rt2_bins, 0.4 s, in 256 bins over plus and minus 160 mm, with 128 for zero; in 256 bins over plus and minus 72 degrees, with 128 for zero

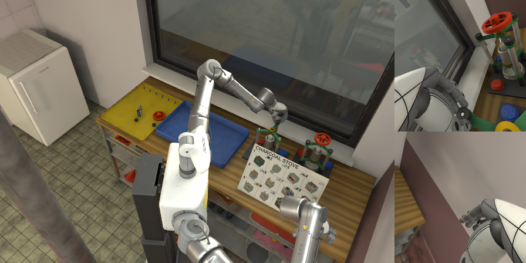R 532 -176 1255, 0 0 -100, 100 0 0, 104, tips 9 -10 133, 25 112 135, 6 113 135, -11 113 131. L 518 629 1037, 0 0 -100, -95 -32 0, 18, tips 16 -33 134, 26 -68 135, 6 -67 135, -11 -47 60. Base. Camera 160 -739 2407, -6 67 -74, 100 8 -1

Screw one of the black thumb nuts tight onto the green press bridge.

0 128 128 128 128 128 128 0 128 128 128 128 128 128 128 128 128 128 128 128 128 128 128 128 128 116 246 128 128 128 128 128 128 128 128 128 128 128 128 128 128 128
